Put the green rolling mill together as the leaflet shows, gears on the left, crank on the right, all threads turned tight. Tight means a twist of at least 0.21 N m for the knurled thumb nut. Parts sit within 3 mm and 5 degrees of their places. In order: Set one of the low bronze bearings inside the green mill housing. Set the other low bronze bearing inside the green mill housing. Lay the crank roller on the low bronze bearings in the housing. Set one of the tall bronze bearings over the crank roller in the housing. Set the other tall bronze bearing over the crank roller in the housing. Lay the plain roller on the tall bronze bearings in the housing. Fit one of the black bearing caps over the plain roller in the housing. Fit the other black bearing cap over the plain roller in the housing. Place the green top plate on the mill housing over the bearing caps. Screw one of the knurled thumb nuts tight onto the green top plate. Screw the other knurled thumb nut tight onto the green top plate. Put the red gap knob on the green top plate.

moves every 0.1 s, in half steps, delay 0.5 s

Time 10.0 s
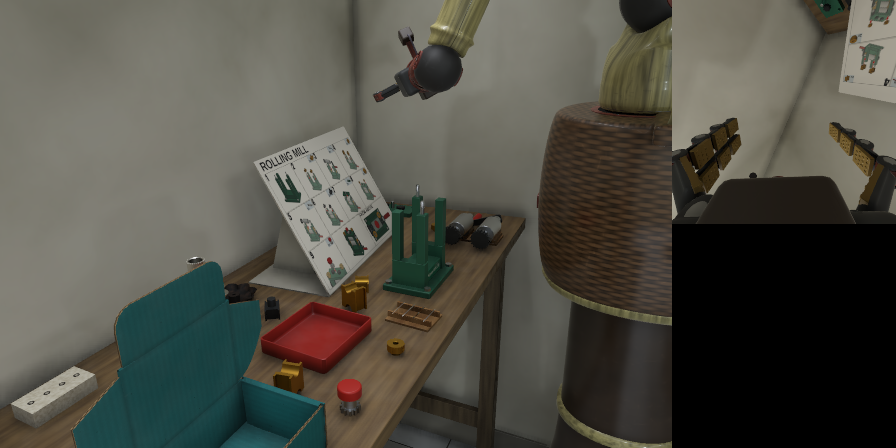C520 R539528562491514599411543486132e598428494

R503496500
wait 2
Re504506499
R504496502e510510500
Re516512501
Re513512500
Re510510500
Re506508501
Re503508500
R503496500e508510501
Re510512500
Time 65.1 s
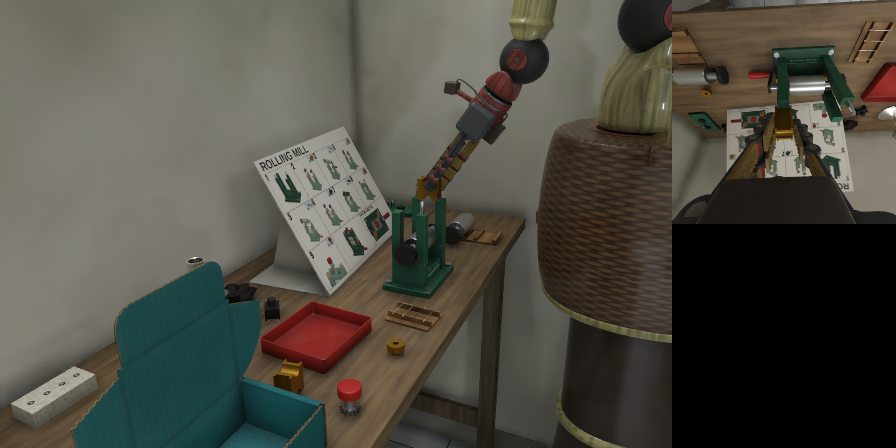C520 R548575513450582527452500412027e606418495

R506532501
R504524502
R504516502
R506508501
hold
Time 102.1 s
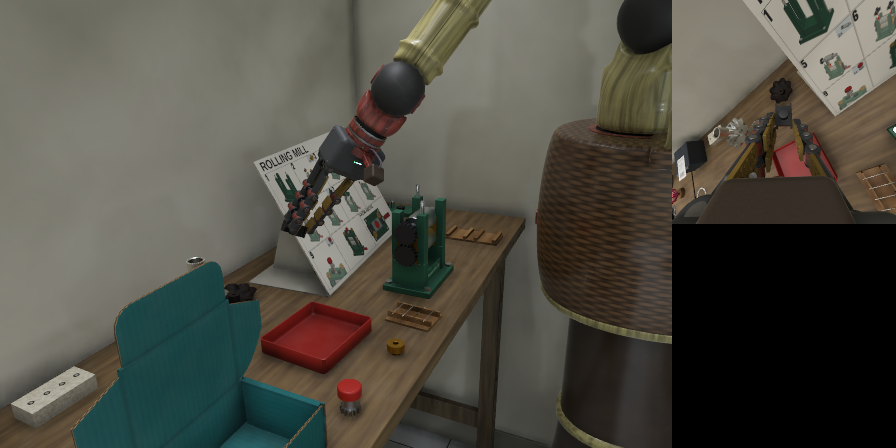C520 R487573473441579515572543555027e602447484

R601464534523480478500
R601474534522482479500
R595486534518484484500
R582500529513486488500
R561516522510490493500
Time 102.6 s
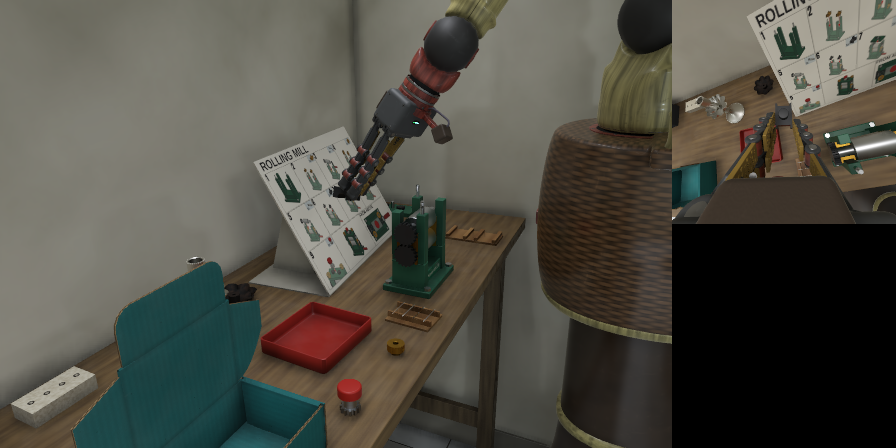C520 R514563482448584519560519578027e619430488

R536530515506496495500
R515536506
R503528500
R503512500
hold
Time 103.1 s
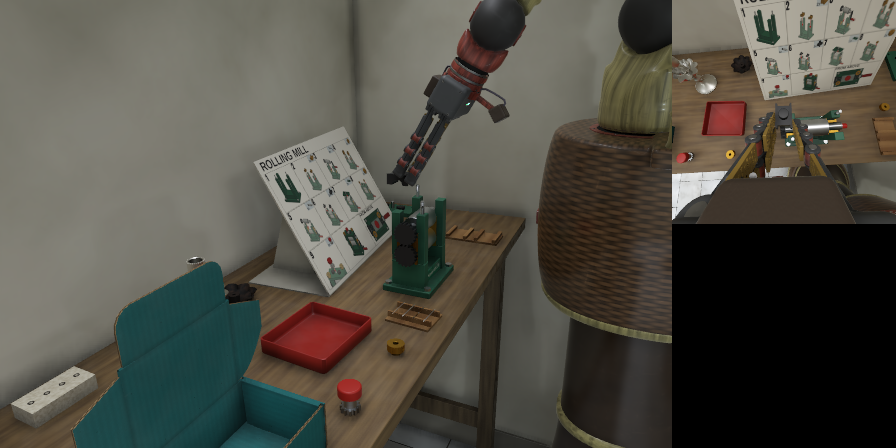C520 R536562489455586524549501587027e630422492

hold
hold
hold
hold
R500498500
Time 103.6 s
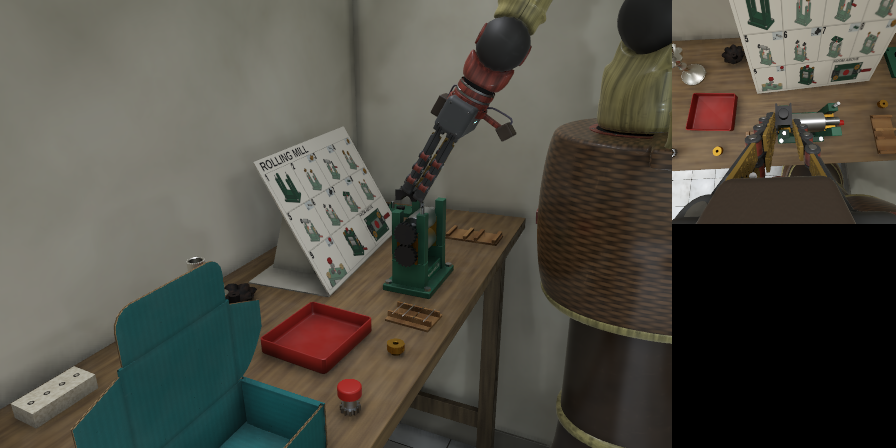C520 R537569490457587525549499587027e628426491

hold
hold
hold
R506506501500498503500
R506518498e490514497
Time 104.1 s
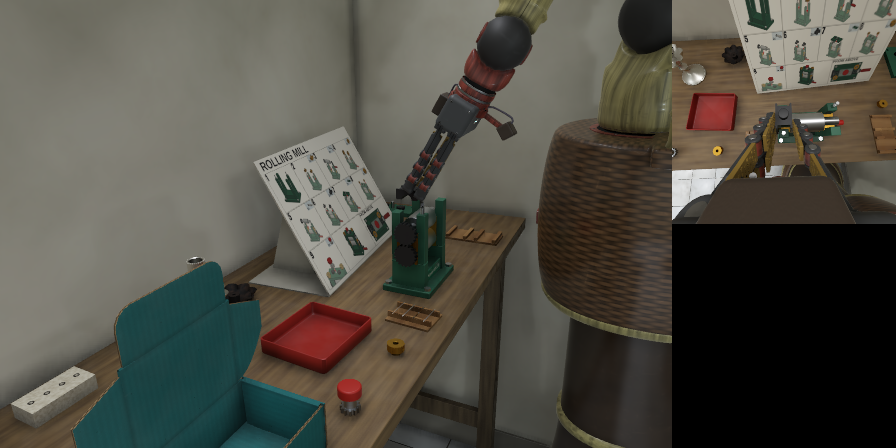C520 R537569490457587525549499587027e628426491

R506522498500498500500e481512494
R503520498e480510493
R504518499e482510493
R506516501e485510494
R506518501
R504522502e482516493
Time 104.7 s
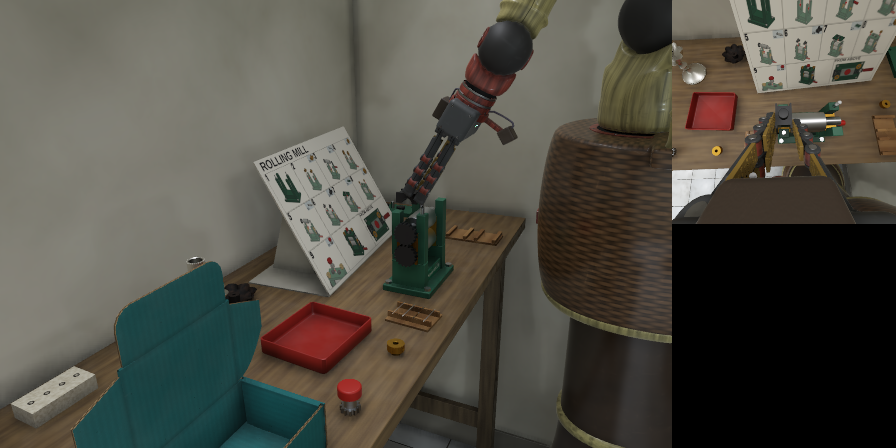C520 R538572490456586524548500588027e626428490

R503526500
R503528500e473516490
R503524500e473512490
R503514500e482508493
R504506502e489504496
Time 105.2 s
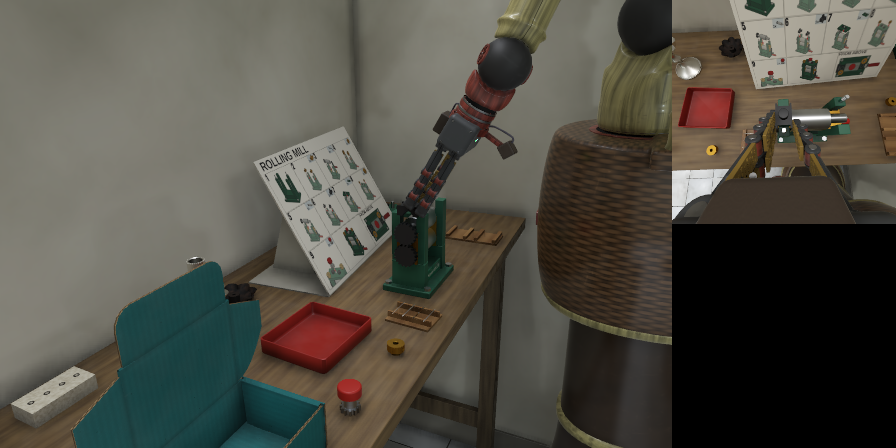C520 R538578489456587524547499588027e623432489

hold
R504500502
hold
R504500502500500500512
hold
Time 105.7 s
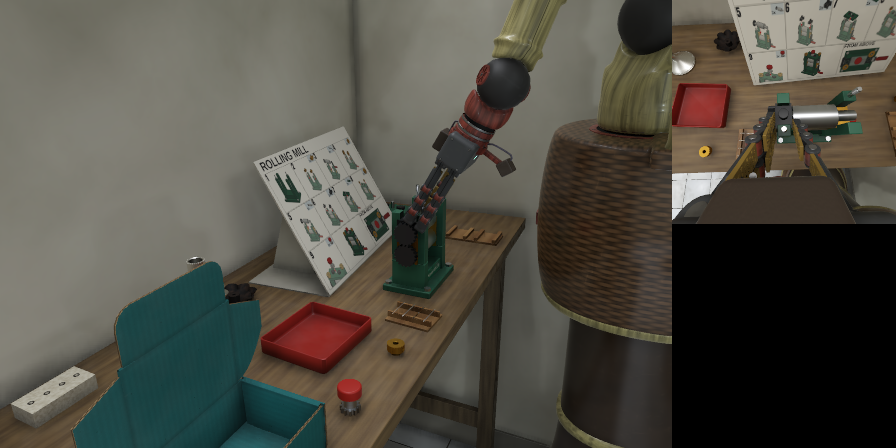C520 R538584489456586524548499588027e618434488

hold
hold
hold
hold
R503496500
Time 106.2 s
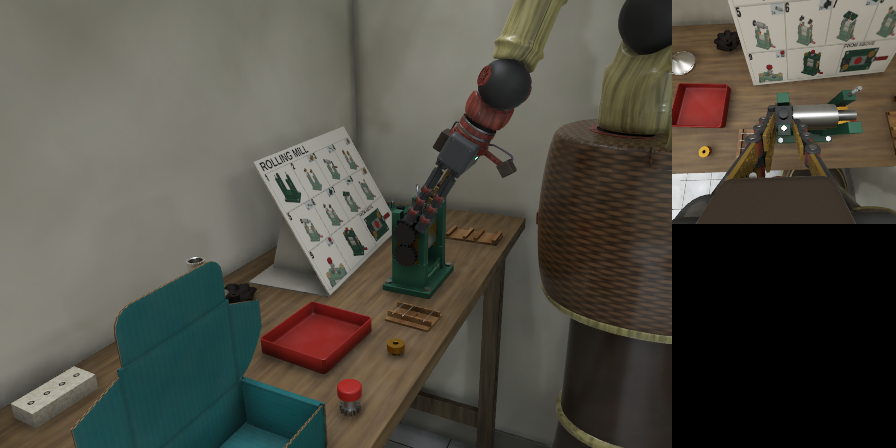C520 R538584489456586524548500588028e618434488

R503470500
R501440502
R501422502
R505422504
R503432510500500500500
